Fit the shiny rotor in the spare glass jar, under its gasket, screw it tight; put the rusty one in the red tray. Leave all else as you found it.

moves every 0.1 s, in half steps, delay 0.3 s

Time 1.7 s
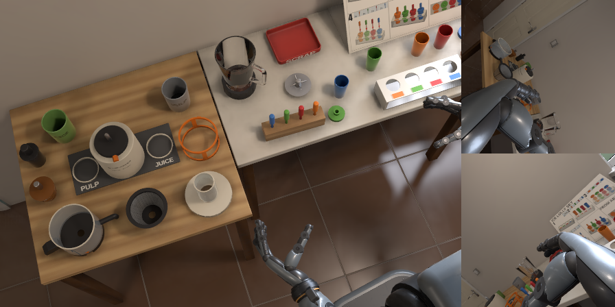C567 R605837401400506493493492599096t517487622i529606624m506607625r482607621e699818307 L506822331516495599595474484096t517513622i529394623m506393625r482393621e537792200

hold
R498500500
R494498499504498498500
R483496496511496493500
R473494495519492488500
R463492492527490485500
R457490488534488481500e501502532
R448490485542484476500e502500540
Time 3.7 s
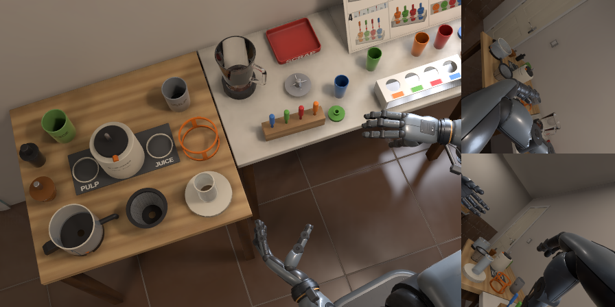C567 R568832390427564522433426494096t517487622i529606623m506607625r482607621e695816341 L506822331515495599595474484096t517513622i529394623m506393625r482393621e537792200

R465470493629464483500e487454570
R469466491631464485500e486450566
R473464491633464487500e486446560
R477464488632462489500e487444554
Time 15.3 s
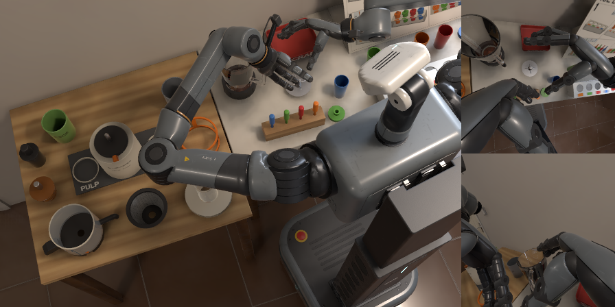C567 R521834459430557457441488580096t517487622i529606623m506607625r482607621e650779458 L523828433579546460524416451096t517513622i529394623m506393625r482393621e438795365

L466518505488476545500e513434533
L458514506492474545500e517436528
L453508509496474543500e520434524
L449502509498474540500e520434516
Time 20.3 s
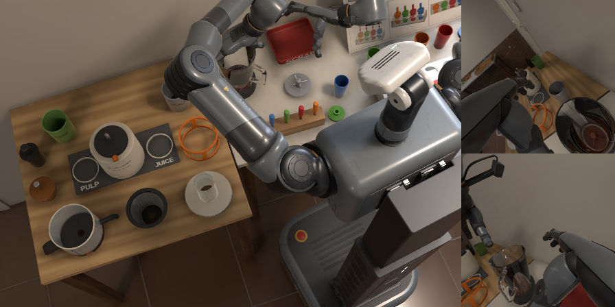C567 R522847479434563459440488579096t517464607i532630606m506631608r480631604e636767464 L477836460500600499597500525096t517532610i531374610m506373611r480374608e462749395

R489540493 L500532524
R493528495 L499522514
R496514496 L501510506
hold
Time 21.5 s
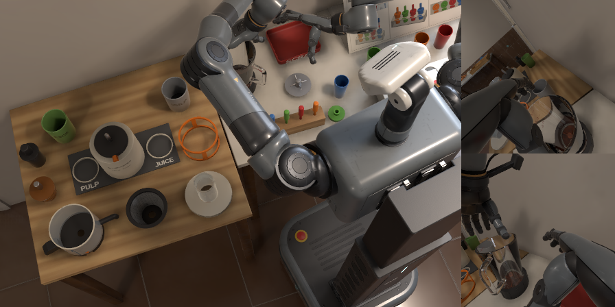C567 R520861481435564460440488579096t517464607i532630606m506631608r480631604e631779468 L477850471500600500597500525096t517532609i531375611m506373612r480374608e468760407

L498520500
L500514500
hold
hold
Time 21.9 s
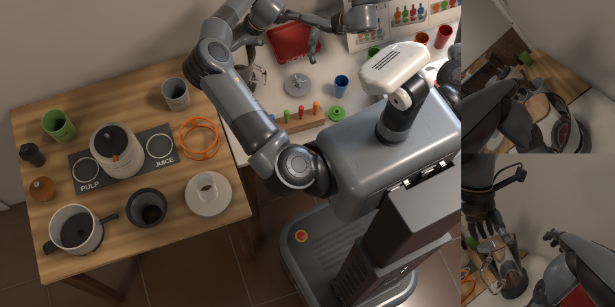C567 R520861481435564460440488579096t517464607i532630606m506631608r480631604e631779468 L477856472500600500597500525096t517532609i531375611m506373612r480374608e468763409

hold
Lt500498504i499505505m500505506r501505505
Lt501490509i499512507m500512506r501514507
Lt502482511i498514507m500515505r501514506
Lt502481509i498515506m500515504r501515505
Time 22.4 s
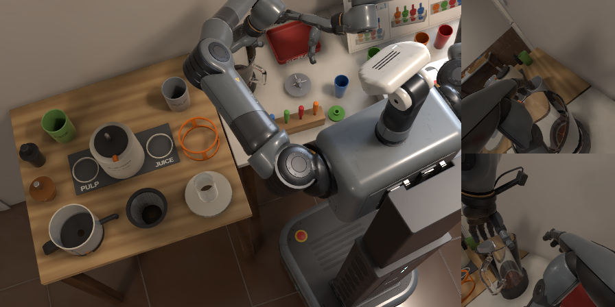C567 R520861481435564460440488579096t517464607i532630606m506631608r480631604e631779468 L477857472500600500597500525096t517532610i531375611m506374612r480374608e468764409

Lt504467509i498515505m500512504r501515504
Lt505461509i498515505m500511504r501515503
Lm500512503r501515502
Lt502464508i498516505r501515502
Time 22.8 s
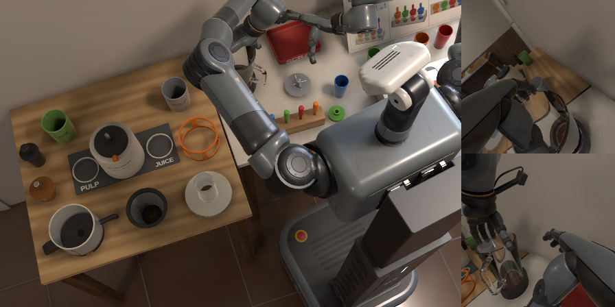C567 R520861481435564460440488579096t517464607i532630606m506631608r480631604e631779468 L477857472500600500597500525096t518522618i530387618m506387618r482392616e468764409

Lt499465508r501515502
hold
Lt498464508
hold
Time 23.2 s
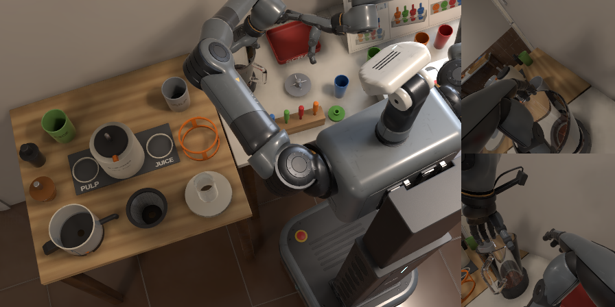C567 R520861481435564460440488579096t517464607i532630606m506631608r480631604e631779468 L477857472500600500597500525096t521520619i530387618m506387620r482396617e468764409

hold
L502500496500512498500
L501500492500528498500
L503500486500550500500e484468475
L502500482502570500500
L504500478502582500500
L504500476500586500500
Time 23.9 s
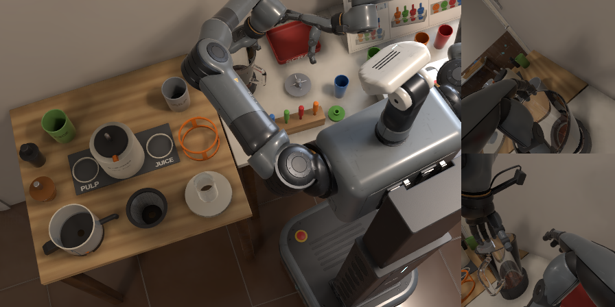C567 R520861481435564460440488579096t517464607i532630606m506631608r480631604e631779468 L477857471500600500599500515096t521520619i530387618m506388620r482397617e467763408

L506500475500588500500
R500500500 L506500475500590500500
L504498476500590500500e461480429
L504498478502588500500e467484431
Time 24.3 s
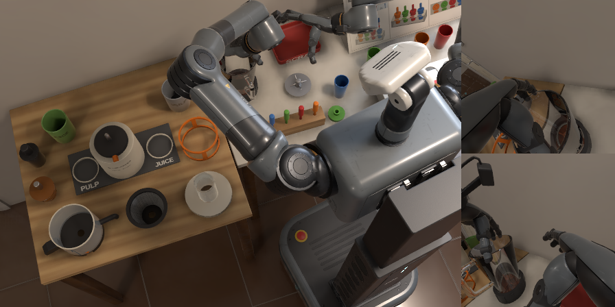C567 R520861481435564460440488579096t517464607i532630606m506631608r480631604e631779468 L478857467500600500591500459096t521520619i530387618m506388620r482397617e460755398

L504498480502584500500e474488438
L504500481500578500500
L501498488500560500500e485500465
L497498494502538500500e483508474
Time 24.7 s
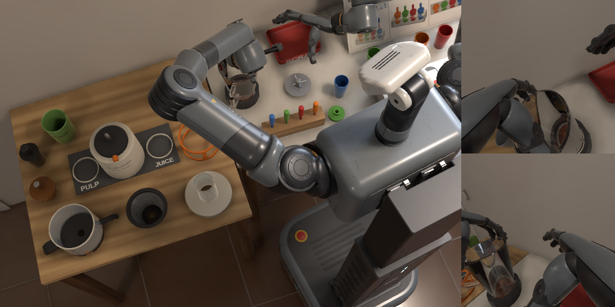C567 R520861481435564460440488579096t517464607i532630606m506631608r480631604e631779468 L480857462500600500546500411096t521520619i530387618m506388620r482397617e452751384

L496498500502518500500
hold
hold
hold
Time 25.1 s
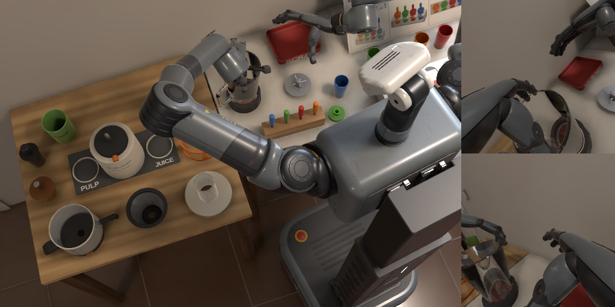C567 R520861481435564460440488579096t517464607i532630606m506631608r480631604e631779468 L480857458500600499502499400096t521520619i530387618m506388620r482397617e449750376

R489508495t500504503i499495505m500494505r501495505 Le495508494
R477518488498500502500 L498500500
R460532478496500504500i499494505m500494505r501494505 L500502500e491514493
R445542471496500504500t500503503i499494504m500495504r501495504 L500504500e489516491
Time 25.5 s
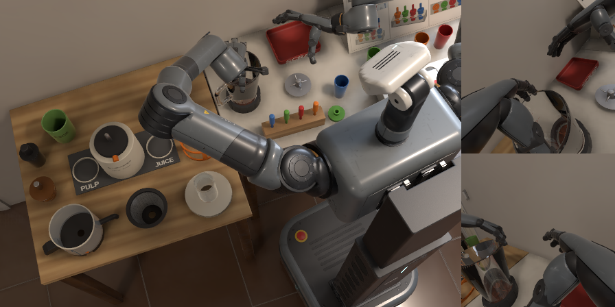C567 R520861481435564460440488579096t517464607i532630606m506631608r480631604e631779468 L480857458500600499500499400096t521521619i530388619m506388620r482397617e448751375

R436552466497500506500t500504505 L500506498
R430556465495500509500t500504503i500496502m500498501
R430558463495502509500t500509504i500494503m500496501 L500508498
R430558463497502506500t500501500i500501500m500500499
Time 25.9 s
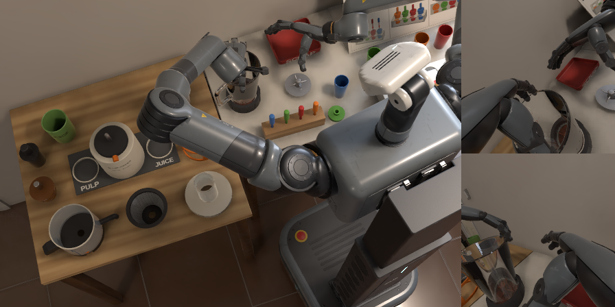C567 R512867477434562458440489579096t517468610i531623612m506624614r480624610e627790469 L480857459500600499500499400096t521521619i530388619m506388620r482397617e447753374

R436556466497502506500t500498500m500501500
R443550469495502507500i500503499 L500508498
R453546474497502506500t500498499
R460542478497500506500
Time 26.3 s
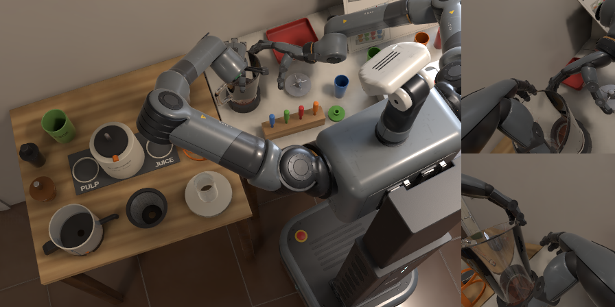C567 R496879468430557456440488579096t517474615i530618615m506620615r480622612e618810467 L480857458500600500500500400096t521521619i530388619m506388620r482397617e446753374

R466536479497500506500
R470532481496502504500
R477526486498502504500t500500501
R485516493
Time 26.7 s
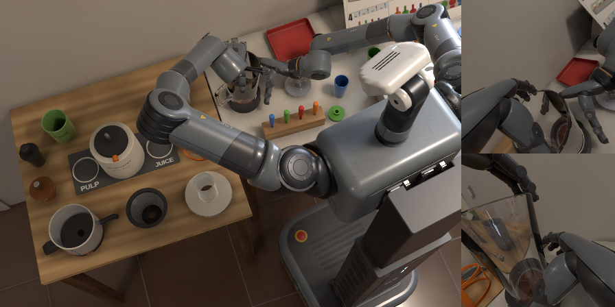C567 R486889462428552454441488580096t517471614i531621614m506622615r480622612e607820463 L480857459500600500500500400096t521521619i530388619m506388620r482397617e447753374

hold
R498502500
hold
hold
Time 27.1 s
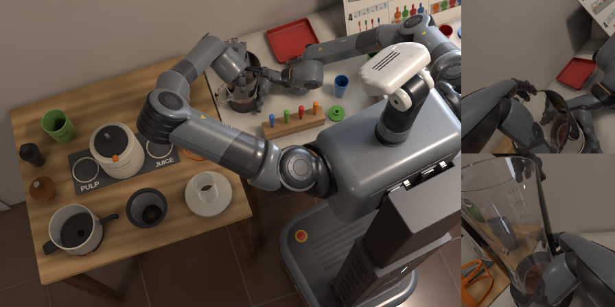C567 R480894459426549454441487580096t517475617i531621614m506622615r480622612e601825460 L480857459500600500500500400096t521521619i530388619m506388620r482397617e447753374

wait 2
Rt501510504i500499501m500493505r501493505
Rt502520506m500487505r501485506
Rt503526507m500485504r501485506
Rt500499499i500501500m500486503r501485505
Rt499499500i500498502m500488503r501485503
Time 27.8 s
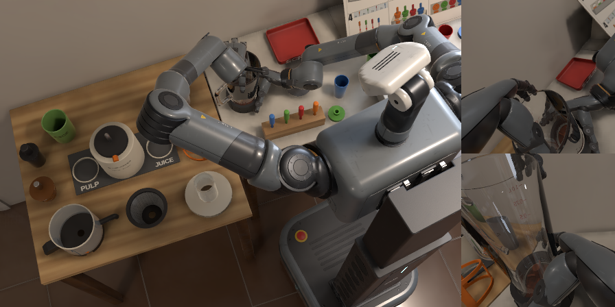C567 R480894459426549454442487580096t518477618i531621614m506621616r481621613e601826460 L480857459500600500500500400096t521521619i530388619m506388620r482397617e447753374

Ri499496503m500488503r501485502
Ri500500501m500488503r501484502
Ri501505497m500487502r501485501
Ri501507495m500487501r501485501
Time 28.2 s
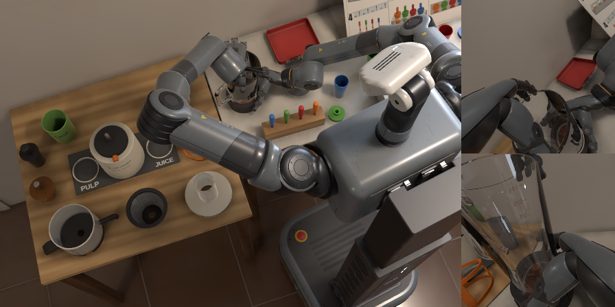C567 R480894459426549454442487580096t519484620i531621615m506607621r482602620e601826460 L480857459500600500500500400096t521521619i530388619m506388620r482397617e447753374

Rt499507503m500489501r501485501
Rr501485501
hold
hold
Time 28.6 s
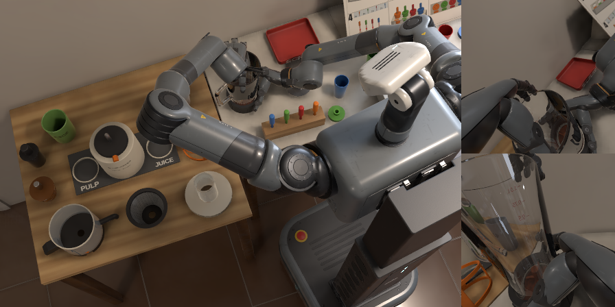C567 R480894460425549455442487580096t519481619i531623614m506602623r483597621e601826459 L480857458500600499501499400096t521521619i530388619m506388620r482397617e446753374

L500510498
L500512498
L500512498500492500500
L500512498500480500500
L498512498500462500500
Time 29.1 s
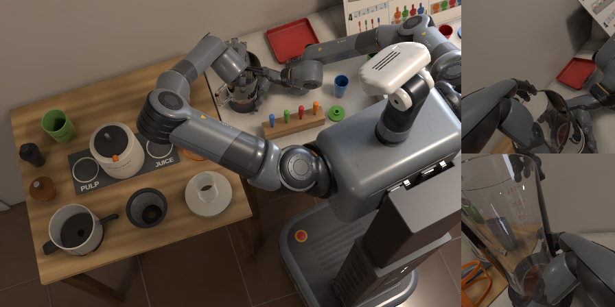C567 R480894460426549454442487580096t519477618i531626612m506602623r483596621e601826460 L481857458500600500501500400096t521521619i530388619m506388620r482397617e446753374

L496512498500444500500
L492512499500434500500
L492512499500430500500
L494512497500430500500
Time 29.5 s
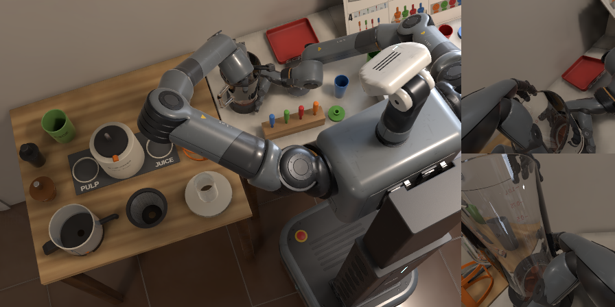C567 R480894460426549453441487580096t519477618i531626612m506601623r483596622e600825460 L481857458500600500518500402096t516522618i530389619m506388620r482396617e446754375

L494512497498434500500
L496512498498448500500
L496512498498466500500
L496512498498482500500
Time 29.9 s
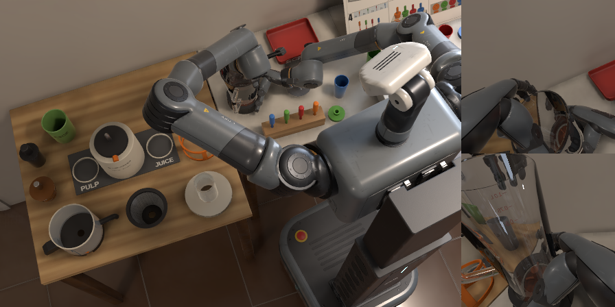C567 R480894459426549453441487579096t519477618i531626612m506601623r483596622e600824460 L481857458501600500561500421096t519522618i530389619m506388620r482397617e448756381

hold
hold
Rt499508503i500499501m500493500r501490501 L498518498
Rt500503501m500498500r500496500 L500524500
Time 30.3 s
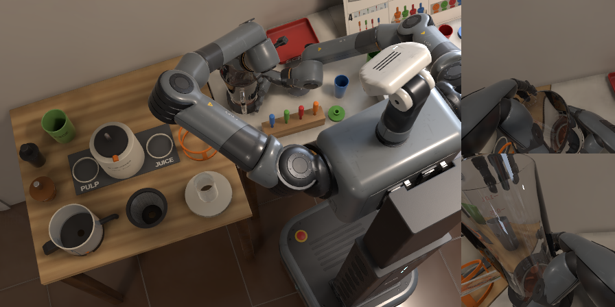C567 R480894459426549453441487580096t519477618i531626612m506601623r483596622e600825460 L481857458500600500576500435096t519522618i530389619m506389620r482397617e451758387

Rt500499499i500501499m500501500r500501500 L500526500500498500500
Rt500497498i500502498m500501500r500501500 L500524498498494500500
Rt500496498i500503497m500501500r500501500 L500524498498490500500
Rt500496498i500503497m500501500r500501500 L500524498498488500500
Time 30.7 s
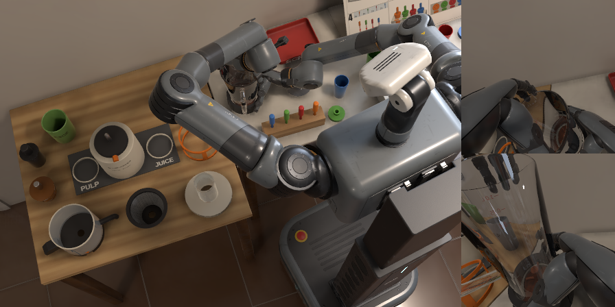C567 R480894459426549454441487580096t519479618i531625613m506602623r483596621e600825460 L481857459500600500577500436096t518522618i530389619m506389620r482397617e451758388

R500500502t500496497i501504496m500506500r499507500 L498524498498486500500
R502498504t499494497i501505494m500514495r498519494 L498524498498484500500
R511488511500500498500t498492493i500503496m500523487r497528485 L500524498498484500500
R520480518502500496500t498488490i500500499m500521485 L500526498498486500500
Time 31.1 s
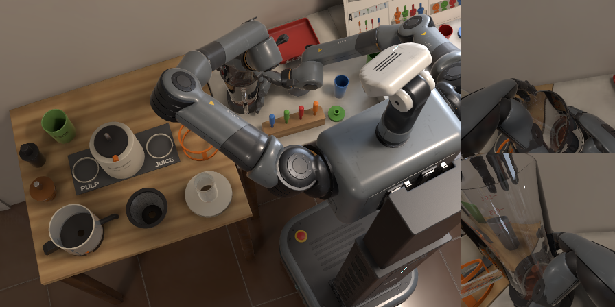C567 R480894459426549454441487580096t519474616i532628609m506605623r483600621e601826460 L481857459500600501581500441096t518522618i530389619m506389620r482397617e452758389

R528470523503500494500t499493492m500513490r499511491 L500526498498484500500
R535464525503500494500t499497496m500505495r499505494 L500524498498484500500
R541458530503500494500i500499501 L500526498498484500500e510508519
R547456532503498494500 L500526498498484498500e510508519
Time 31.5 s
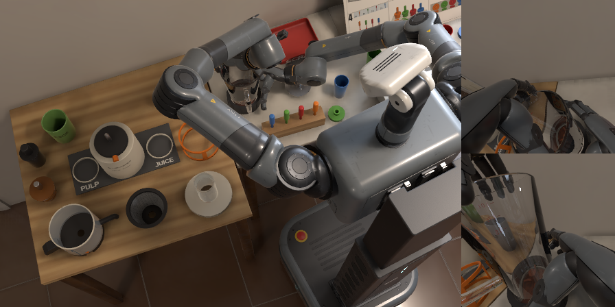C567 R484890461427551455441487580096t518464608i532631605m506628610r480627608e604824461 L481857459500600501586500450096t518522618i530389619m506389620r482397617e453759391

R558450537503498494500 L500526498498484500500
R568446540503500492500 L500526498498482500500
R572442541503500492500 L500526498498472498500
R575442543503498492500 L500526498498456498500
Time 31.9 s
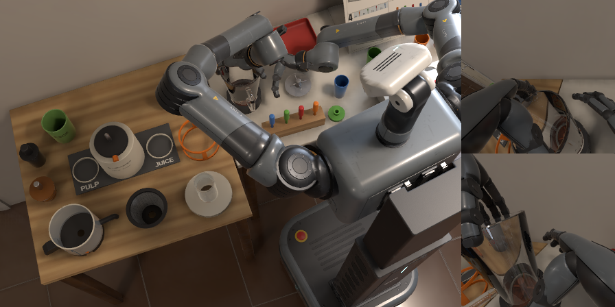C567 R494881467429556456441487580096t517463606i532630606m506631607r480630604e615816465 L481857459500600501592500460096t518522618i530389619m506388620r482397617e454759393

R570444541503498494500 L500524498498434498500
R564448540503498494500 L500524498498412498500
R549462531501498494500 L500524498496398498500
R532476521502500496500 L500524498496394498500
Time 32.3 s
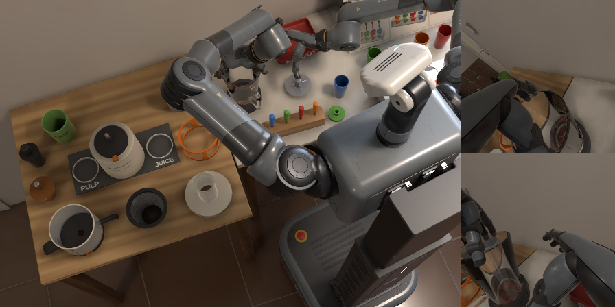C567 R510868475433561459440488579096t517463606i532630606m506631607r480630604e626797469 L481857459500600501599500484096t518522618i530388619m506388620r482397617e456761397

R513490511 L500524498498392498500
L500524498500392498500
L500524500500392498500
L500524500498392498500
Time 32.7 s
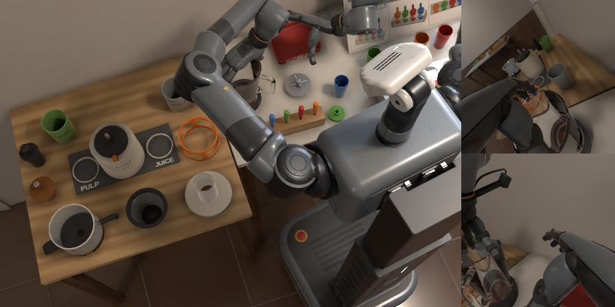C567 R520861481434564460441488580096t517463606i532630606m506631607r480630604e632780468 L480857458499600500583500555096t519521618i530388619m506388620r482397617e461769405

L502524500498392498500
L500522500500392498500
L500522500500390498500e469534473
L498522500498390498500
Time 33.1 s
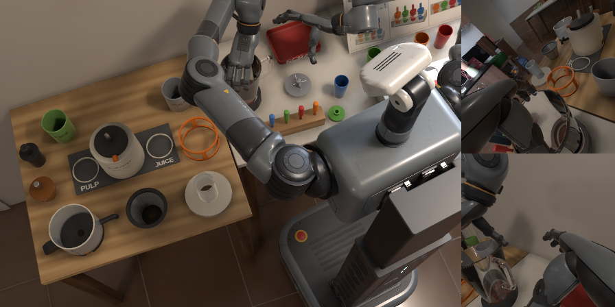C567 R520860481434564460440488579096t517463606i532630606m506631607r480630604e632779468 L480857458499600500518500598096t519521618i530388619m506388620r482397617e462779407

L498522500498390498500
L498522500498392498500
L498522500498392498500
R498504504 L498522502498392498500
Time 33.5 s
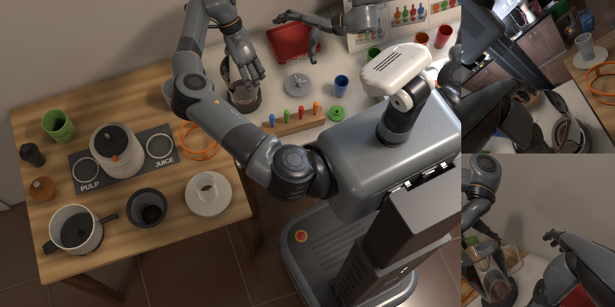C567 R520860481435564460440488579096t517463606i532630606m506631607r480630604e631779468 L481857458500600500442499582096t519522618i530388619m506388620r482397617e456785402

L498522502498390498500
L498522502498390496500e461490411
L496522498498390496500e469480415
L496522498498392496500e479472426
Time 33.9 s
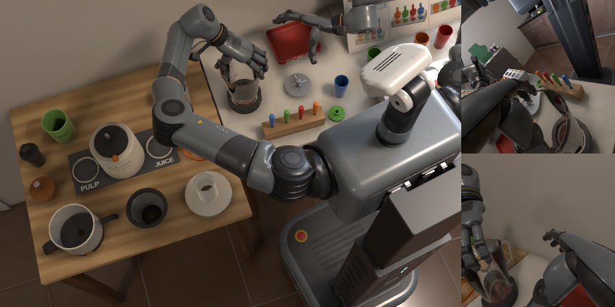C567 R520860481434564460440488579096t517463606i532630606m506631607r480630604e632779468 L481857458499600501401499516096t520522618i530388619m506388620r482397617e445786386

L496524498498398496500
L496524498500408496500
L496524498500428496500
L496524498500448496500
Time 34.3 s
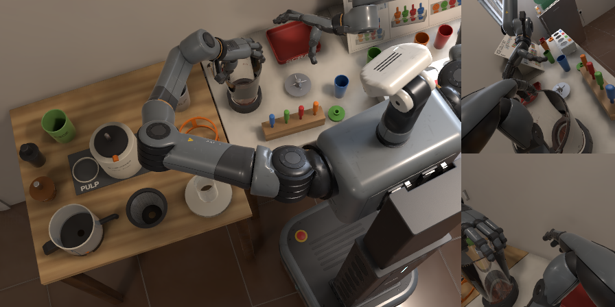C567 R520860481434564460440488579096t517463606i532630606m506631607r480630604e632779468 L481856458499600500420499440096t519522618i530388619m506388620r482397617e439780369

L496524498500470498500
hold
hold
hold
